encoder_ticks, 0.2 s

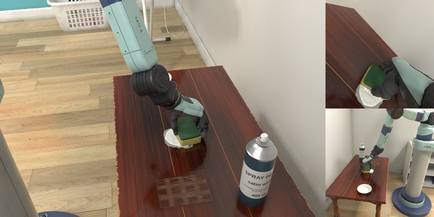R joints -35 84 -25 93 -18 -33 44, 544 139 472, 0 0 -100, 97 25 0, 49, tips 16 11 125, 21 76 126, 4 74 125, -13 71 122, -28 85 109. Camera 382 -581 1095, 10 80 -60, 99 -15 -3
1652,2999,1765,3103,1838,1675,2552,49,16,11,125,21,76,126,4,74,125,-13,71,122,-28,85,109

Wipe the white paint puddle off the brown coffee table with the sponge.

1645,2999,1762,3122,1848,1660,2548,33,15,18,125,21,72,126,4,73,125,-13,68,121,-28,85,109
